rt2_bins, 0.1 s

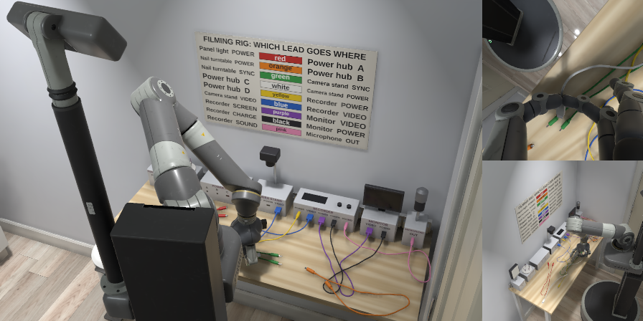R 354 -71 46, 0 5 -100, 91 42 2, 0, tips 0 -13 159, 30 94 176, 0 8 161, -30 95 176. Base. Camera -809 -318 1312, 79 17 -59, 16 -99 -6

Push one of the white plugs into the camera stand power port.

0 125 129 127 128 128 125 255 128 128 128 128 128 128 128 128 128 128 128 128 128 128 128
